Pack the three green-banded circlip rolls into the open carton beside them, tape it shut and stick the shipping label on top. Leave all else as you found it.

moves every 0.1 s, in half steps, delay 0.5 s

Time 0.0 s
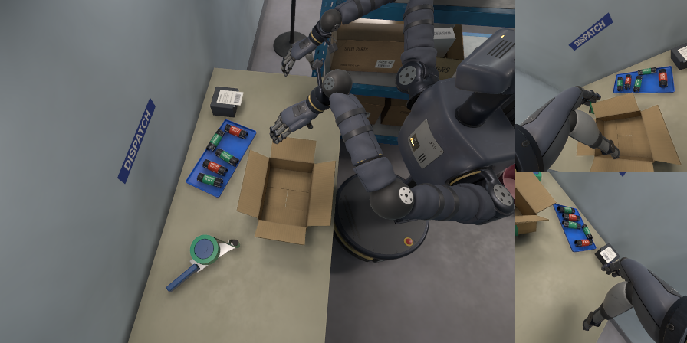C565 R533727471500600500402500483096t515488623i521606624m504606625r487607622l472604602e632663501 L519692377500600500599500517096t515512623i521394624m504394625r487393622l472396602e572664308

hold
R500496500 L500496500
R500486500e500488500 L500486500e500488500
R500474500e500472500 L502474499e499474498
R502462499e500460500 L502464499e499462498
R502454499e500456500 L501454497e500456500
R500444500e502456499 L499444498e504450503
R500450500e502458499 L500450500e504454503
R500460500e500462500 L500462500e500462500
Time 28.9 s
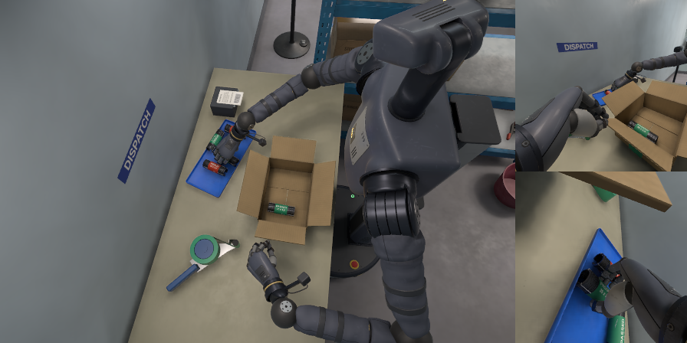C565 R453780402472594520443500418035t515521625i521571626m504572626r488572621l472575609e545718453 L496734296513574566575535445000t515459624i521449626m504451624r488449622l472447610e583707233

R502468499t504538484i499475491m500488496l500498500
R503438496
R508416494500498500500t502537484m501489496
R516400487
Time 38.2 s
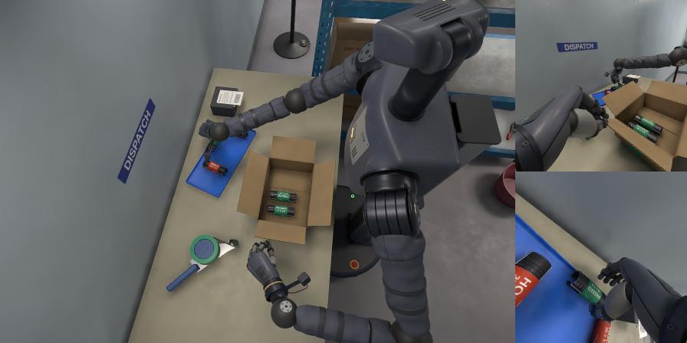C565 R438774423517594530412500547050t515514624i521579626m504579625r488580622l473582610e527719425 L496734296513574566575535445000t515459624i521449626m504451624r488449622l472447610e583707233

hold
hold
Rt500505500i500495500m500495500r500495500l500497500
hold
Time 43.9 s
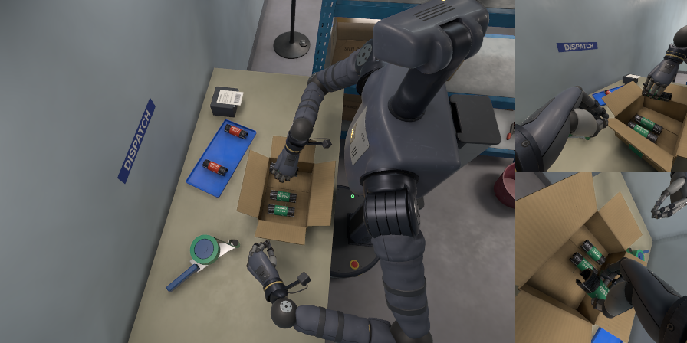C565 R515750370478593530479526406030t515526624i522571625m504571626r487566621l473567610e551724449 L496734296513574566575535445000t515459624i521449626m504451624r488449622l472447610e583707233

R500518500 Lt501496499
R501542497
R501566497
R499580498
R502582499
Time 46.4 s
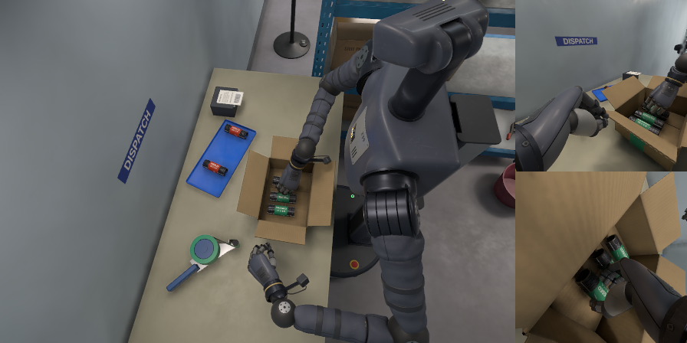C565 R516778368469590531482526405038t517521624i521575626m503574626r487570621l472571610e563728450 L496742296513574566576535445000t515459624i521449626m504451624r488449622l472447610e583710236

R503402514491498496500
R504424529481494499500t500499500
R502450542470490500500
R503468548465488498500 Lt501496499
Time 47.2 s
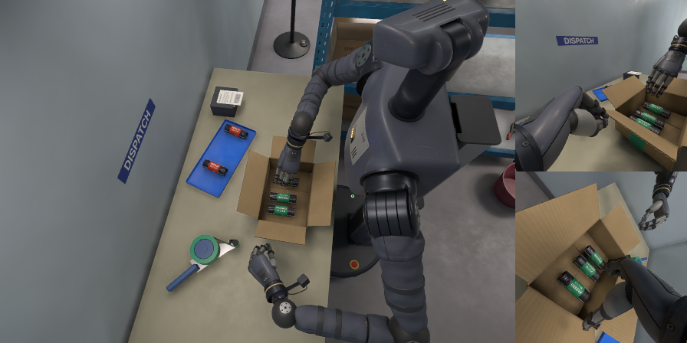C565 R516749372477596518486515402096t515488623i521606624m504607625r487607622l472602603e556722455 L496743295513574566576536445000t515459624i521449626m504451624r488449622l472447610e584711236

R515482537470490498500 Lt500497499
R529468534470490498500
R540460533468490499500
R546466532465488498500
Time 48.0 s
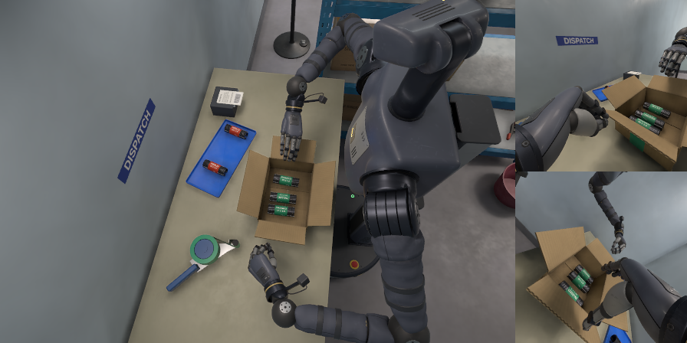C565 R521738389479592466502465406096t515488623i521606624m504606625r487607622l472602603e578691485 L496743296513574566576535445000t515459624i521449626m504451624r488449622l472447610e584711236

R523492515481494499500
R513496507488496499500
R506498503 Lt500497499
hold
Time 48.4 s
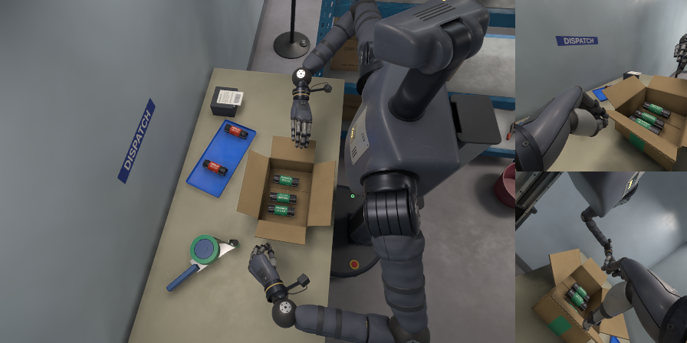C565 R531733395484580442509443418096t515488623i521606624m504606625r487607622l472602603e588679489 L496743296513574566576535445000t515459624i521449626m504451624r488449622l472447610e584711236

hold
hold
R502516499 L501522502t501497499
R502536499 L503546505t501496499
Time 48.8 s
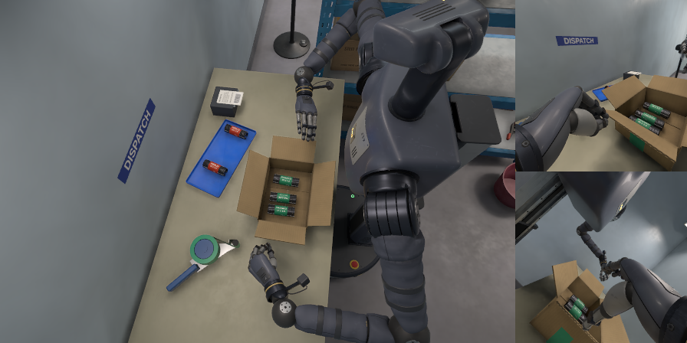C565 R536732398487572432512433427096t515488623i521606624m504606625r487607622l472602603e590675490 L496743296513574566576535445000t515459624i521449626m504451624r488449622l472447610e584711236

R502554495 L505556522
R500558487 L509548543498502501500
R495530464504500500500 L511504560491504505500t500497499
R489496440512500496500 L514460567484506508500e491480478
R485472429520502494500 L513450563483514515500e477478474
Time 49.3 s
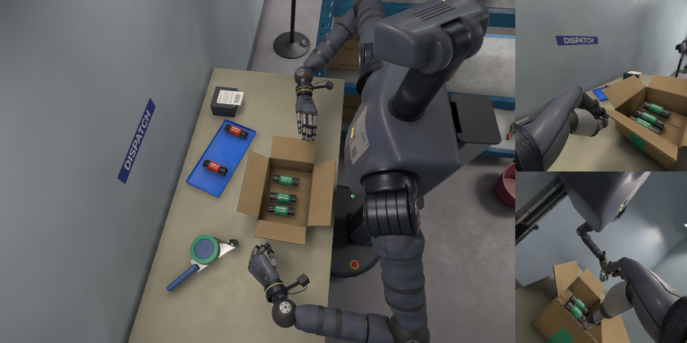C565 R536733398487572432512433427096t515488623i521606624m504606625r487607622l472602603e590677489 L496744296513574566576535445000t515459624i521449626m504451624r488449622l472447610e584711237

R485462427524502494500 L510462558486524521500
R485470424526502493500t499502501 L509476556487528523500
R484484422526502493500 L507486557488528520500
R484502425529502494500t499503501 L508498559487528518500
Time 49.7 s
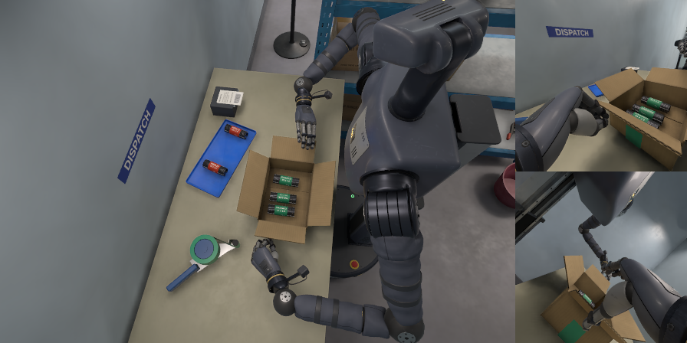C565 R536743394487573433512434426096t515488623i521606624m504606625r487607622l472602603e591688486 L497752304513576564575535443000t515459624i521449626m504451624r488449622l472447610e583715240

R483518428529502494500 L508506559487528518500
R483530432529504494500t499504501 L507520553487530518500
R485542436530504493500 L506530546486530516500
R486550447530504493500t499503501 L505540536486530516500i500501499
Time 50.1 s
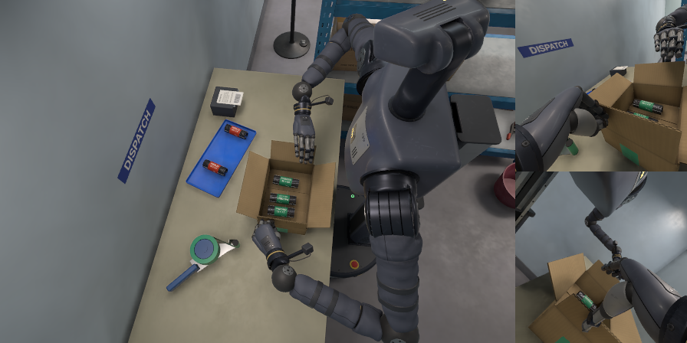C565 R533737379490584446509447416096t516486622i521606624m504606625r487607622l472602603e581693484 L500744317510585552560537429000t514459624i521450625m504451624r488449622l472447610e577713236

R489554456529504494500 L503544528487528514500
R491556466527502495500 L501544520485520510500
R494556471525502496500 L502540512486512507500
R494546480521500496500t500501500 L501526506491506505500t501486494i499509497m500503499
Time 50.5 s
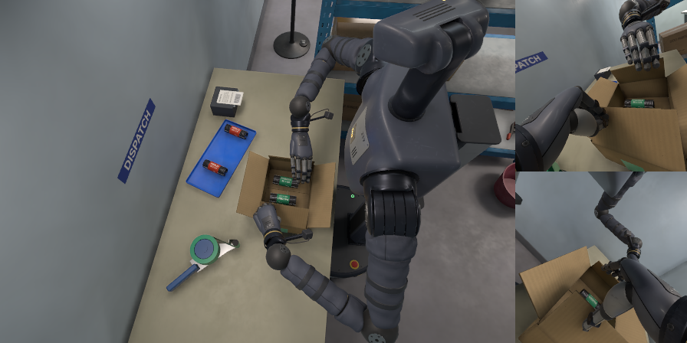C565 R530740363494594466506466406096t515487623i521606624m504606625r487607622l472602603e563708473 L501746329508591541537535414000t514459624i521450625m504451624r488449622l472447610e566717239

R495536487514500497500 Lt503473486i498516493m500507497
R498522492506500499500 L499502503t505466479i498520490m501510495
Lt506468481m501509495
Lt506471482i498520490
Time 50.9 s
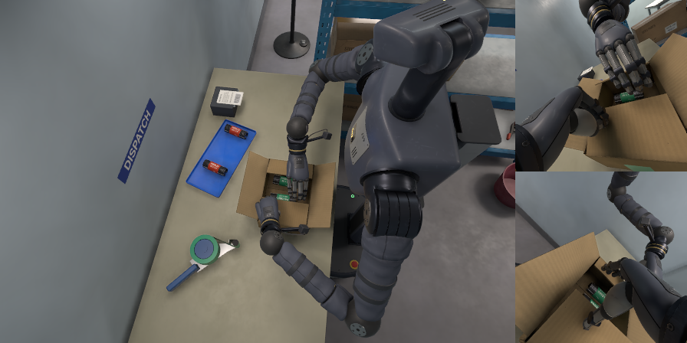C565 R527751354498599488502488401096t515489623i521606624m504606625r487607622l472602603e552719457 L502755335506595529516528405000t515458624i521449625m504451624r488449622l472447610e558721245

Rt499504501
Rt499505501
Lt507471483i499522489
Rt498505502
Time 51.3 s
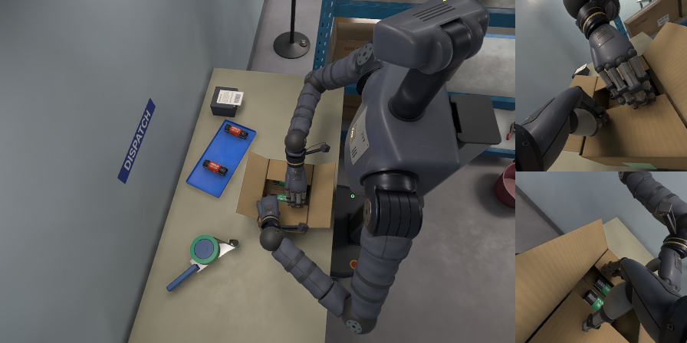C565 R526759351500600501502501400096t516486622i521606624m504606625r487607622l472602603e548723449 L502758336505597525512524404000t514453622i522449625m504451625r488449622l472447610e557722246

Rm499500501 Lt507472483i499521490
Rt498505501 Lt505479488i499516493m502507497
Lt503486492i500511495m501504498
Lt502494496i502507497m501502499
Rt499505501m500499500 Lt501503499i503503499m500499500
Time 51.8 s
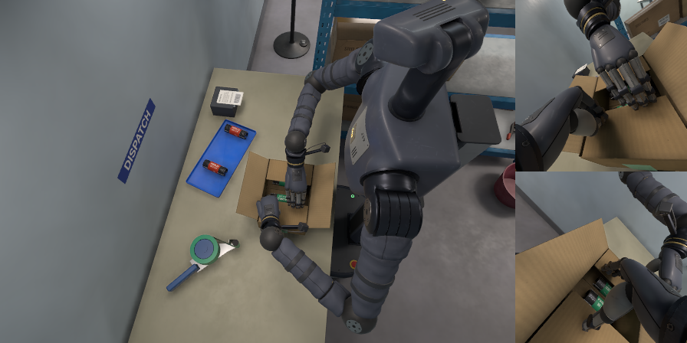C565 R527759351500600500502500400096t516487622i521606624m504607625r487607622l472602603e548723449 L502758336505597525512524404000t513452621i520449625m503451624r488449622l472447610e557722246

Lt500505501i500500501
hold
Rm501498500
hold
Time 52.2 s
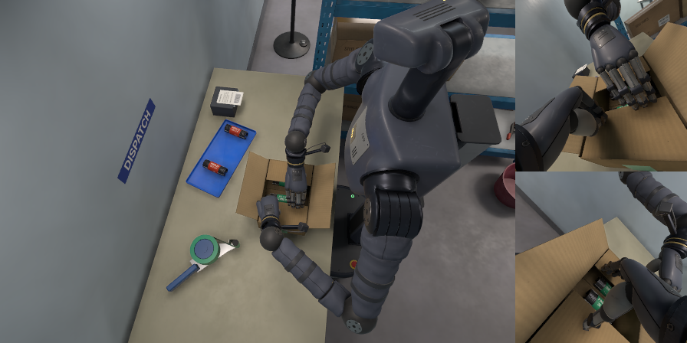C565 R527759351500600500502500400096t515488623i521606624m503607626r487607622l472602603e548723449 L502758336505597525512524404000t513453621i520448626m503451625r488449622l472447610e557722246

L499494498i499501500
L494476497
L487452493
Rt500504501 L479426490499500498500m500501500
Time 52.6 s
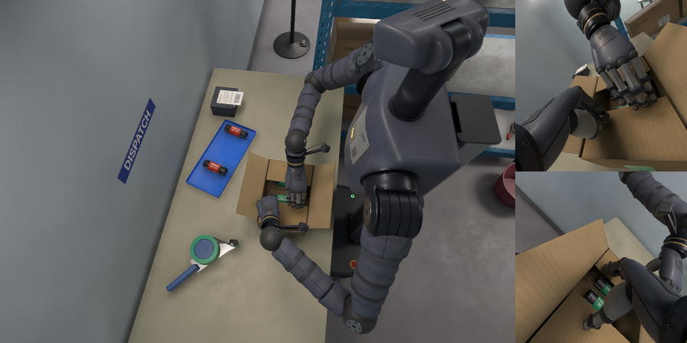C565 R527759351500600500502500400096t515488623i521606624m503607625r487607622l472602603e548723449 L502758336505597525513524404000t514457622i523449626m503450625r488449622l472447610e557722246

Rm500498501 L465414493497502495500t500499500
L437430508489504488500
L411456524482506482500
L394478535476508479500i500501500e364492589
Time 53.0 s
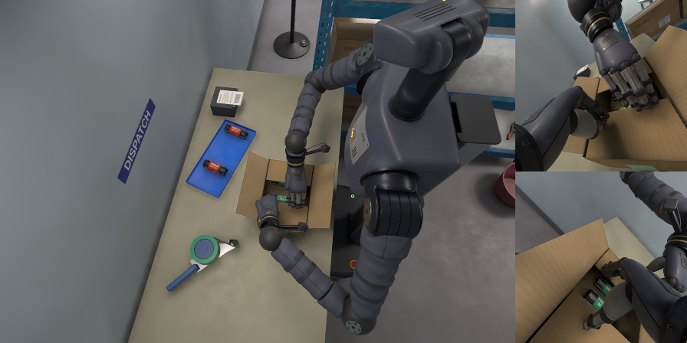C565 R527759351500600500502500400096t515488623i521606624m504607625r487607622l472602603e548723449 L501754335505597525513525404000t514458622i522449626m503450625r488449622l472447610e556721245

Rm501498500 L391494541474508475500
L393504542474508475500
L403516535475508477500
L435546523483506480500i499502500
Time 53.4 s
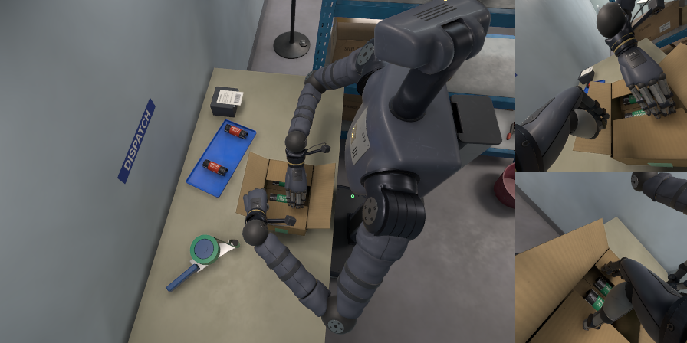C565 R527759351499600500502500400096t515488623i521606624m504607625r487607622l472602603e548723449 L491739335511597520512518402000t513458622i522449626m503450625r488449622l472447610e543718246

L472572510490502480500t500499500
Rt499504500 L504576498493500481500
L525558492495498482500
Rm499498501 L545530490497500486500
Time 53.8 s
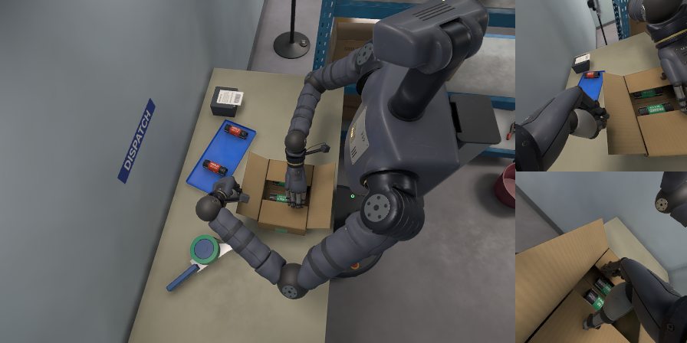C565 R526759351500600500502500400096t515488623i521606624m504606625r487607622l472602603e548723449 L469738343530595499507497400000t514457622i523449626m503450625r488449622l472447610e514714268

L553500488498500492500
L554470487501500502500
L559454487503500514500t502492498i499504499m501503499
L574452486505500522500t504479491i498511495m501506497
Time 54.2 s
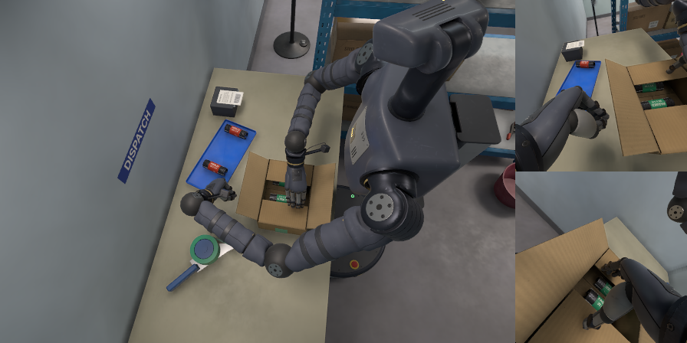C565 R526759351500600500502500400096t515489623i521606624m505606625r487607622l472602603e548723449 L465752345545589491503488401000t513458622i522450626m503450625r488449622l472447610e506711281

L588462483506500529500t506467482i498518490m501510494
Rm499499500 L595486482506500533500t506468482i498520490
L590514482508500537500
Rt498502501m499500500 L572542487510500536500t508471483i499519490
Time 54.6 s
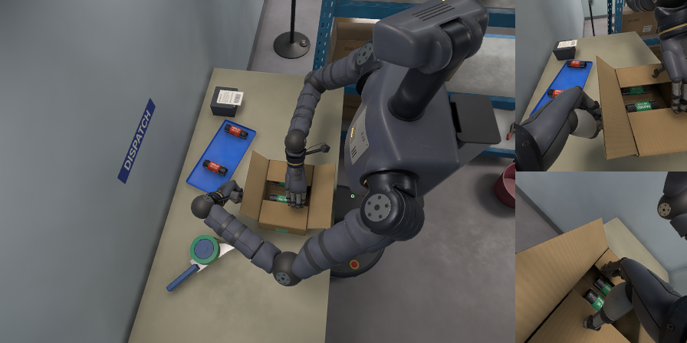C565 R527759351500600500502500400096t516490622i521606624m504606626r487607622l472602603e548723449 L476749342547588490503488401000t513458622i522450625m503450625r488449622l472447610e511714276

L551560489508500532500
L534564491505500527500
Rm500501500 L521556493503502519500
Rt498501500 L509534495t507476486i499514493m503509495
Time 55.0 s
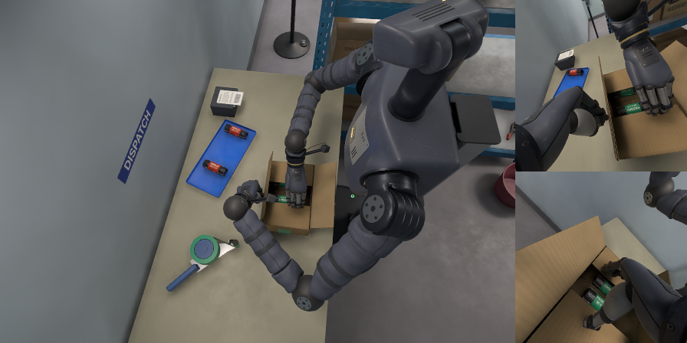C565 R527759351500600500502500400096t516491622i521606624m504605626r487607622l472602603e548723449 L493744339525597494506493400000t511452621i520452625m501450625r488449622l472447610e524718260

L503516496499500503500t505484491i500510495m503507496
Rm500502499 Lt504492495i501506498m502505498
Rt498502500 Lt502501499i499500500m502503499
L499510498t499508502i498495502m501501500
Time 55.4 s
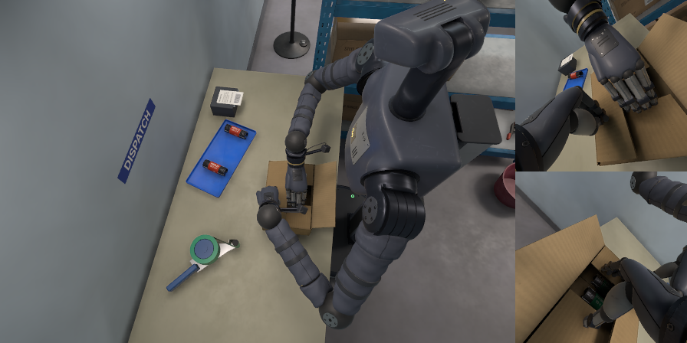C565 R527759351500600500502500400096t516491623i521606624m504605626r487607622l472602603e548723449 L503755337502600500507500400000t511451621i520453624m501450625r488449622l472447610e542720249

hold
Lt499506502i501497501m500500501
Lt499506502
Rt497502501m500501501 Li501496502
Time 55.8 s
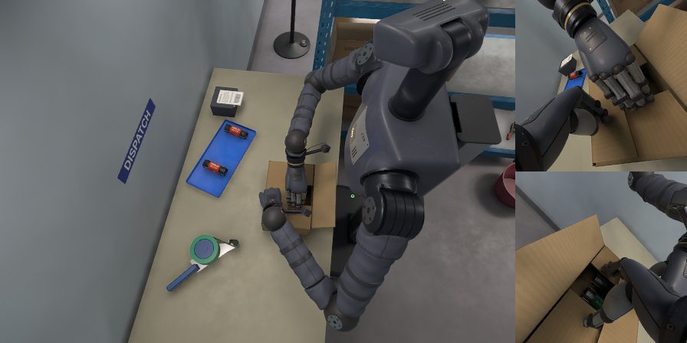C565 R527759351500600500502500400096t516491623i521606624m504606625r487607622l472602603e548723449 L504757337499600500507500400000t514449619i524455624m503450625r488449622l472447610e545720247

Li501496502
Lt498507501i502496501
hold
Rt498501499
Lt497506501
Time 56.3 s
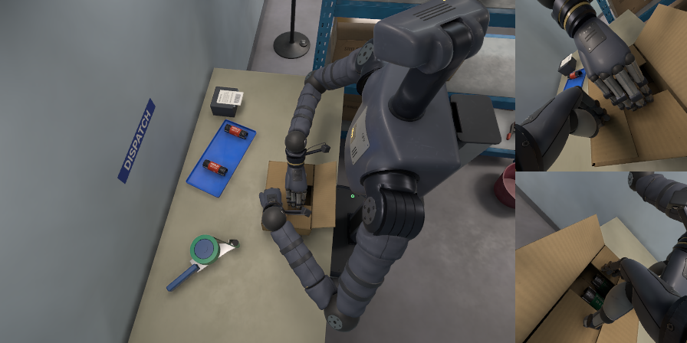C565 R527759351500600500502500400096t516492623i521606624m504606625r487607622l472602603e548723449 L504757337499600500507500400000t513451620i523453624m503450625r488449622l472447610e545720247

Lt497506501i502495502
hold
hold
Rm500501499 Lt497505501
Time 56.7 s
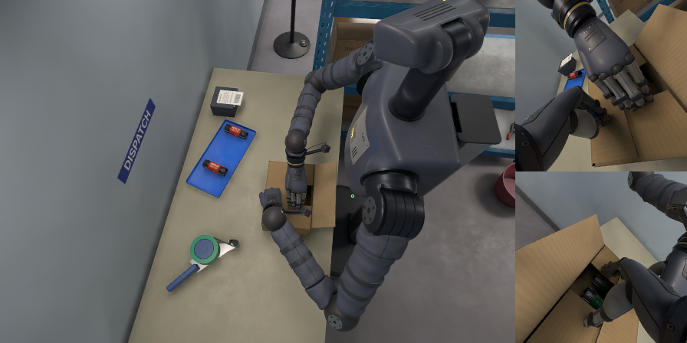C565 R527759351500600500502500400096t515492624i521606624m504606626r487607622l472602603e548723449 L504757337499600500507500400000t514452619i524453624m503451625r488449622l472447610e545720247

hold
R500496500
R505478504493496499500 Lt496505501
R514456513483494498500t500499501
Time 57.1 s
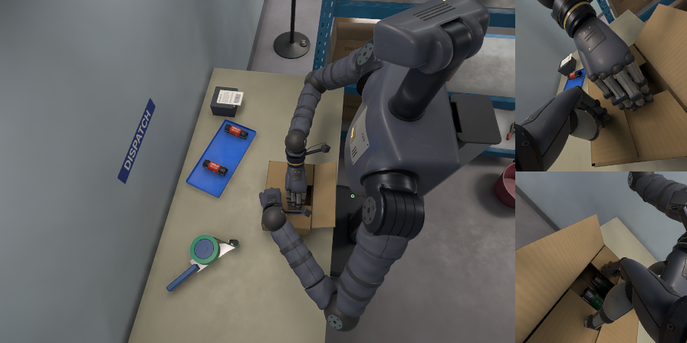C565 R527759351500600500502500400096t515492622i521606624m504606626r487607622l472602603e548723449 L504757337499600500507500400000t514454618i524452625m503452624r488449622l472447610e545720247

R531442529474490498500t501496501
R549444547469486496500t501496500
R566462562466486495500m500499501
R577482575465486493500
R582490579467486492500
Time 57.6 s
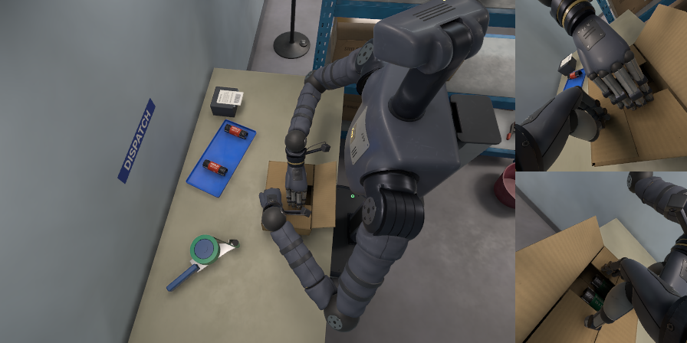C565 R527757351500600498503498400096t514492623i521606624m504607625r487607622l472602603e548722450 L504757337500600500507500400000t514455618i524452625m503452624r488449622l472447610e545720247

R582492579467486492500
R582494579467486492500
R580498576467486492500
R584512567467488492500 Li500497501
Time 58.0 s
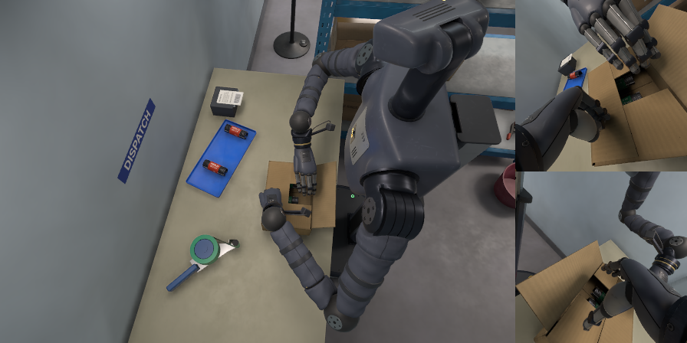C565 R537746360503597477511477403096t514488623i521606624m504607625r487607622l472602603e559713467 L504757337500600500507500400000t514456618i524452625m503452624r488449622l472447610e545720247

R587530554465492493500
R585552533469496492500 Li499498501
R574572511473498491500
R549584499482498496500 Lt498501501i499499500
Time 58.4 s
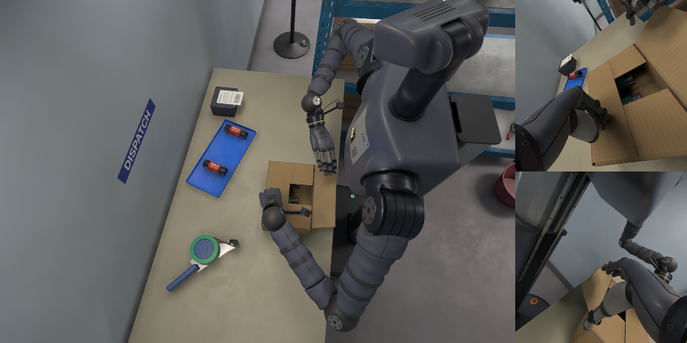C565 R555744376512588455519453414096t515488623i521606624m504606626r487607622l472602603e579693484 L504757337500600500507500400000t512457619i524452625m503451625r488449622l472447610e545720247

R520586494492498497500
R493576490e492564468 Lt498501501
R472558485e483554473
R455530483e478538480
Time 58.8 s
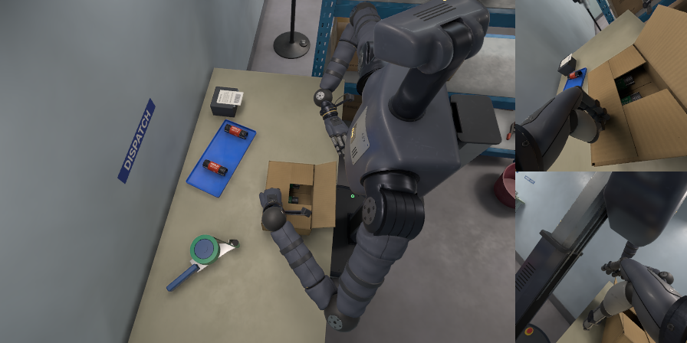C565 R574750387519574435521432429096t515488623i521606624m504606626r487607622l472602603e590684487 L504757337500600500507500400000t512458619i523452625m503451625r488449622l472447610e545720247

R446504483
R445484490 Li500501500
R448468495500500500500
R451456501
